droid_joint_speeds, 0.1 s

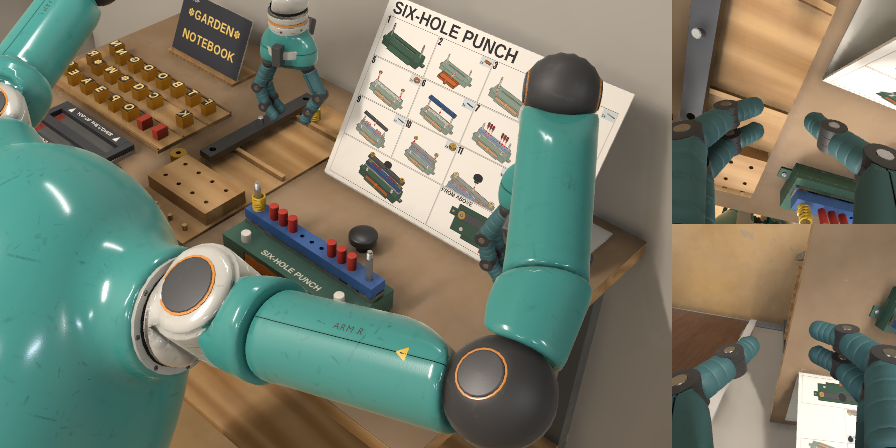R joints 151 112 -90 111 -66 112 109, 381 -413 213, 0 0 -100, -25 97 0, 40, tips 0 -29 146, 12 28 146, -12 28 146. L joints 125 61 -75 96 -76 96 -7, 528 130 110, 0 -1 -100, 33 -94 0, 33, tips 0 25 146, 12 -24 146, -12 -24 146. Torso joints 347. Base. Camera -308 -796 909, 55 54 -64, 71 -71 1

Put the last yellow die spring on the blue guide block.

[0.00, 0.00, 0.00, 0.01, 0.00, 0.00, 0.01, 0.68, 0.000, 0.000, 0.000, 0.000, 0.000, 0.000, 0.000, 0.000, 0.000, -0.03, -0.08, -0.15, -0.56, -0.15, -0.01, 1.09, 0.74, 0.000, 0.000, 0.000, 0.000, 0.000, 0.000, 0.000, 0.000, 0.000, 0.000, 0.000, 0.000, 0.00]
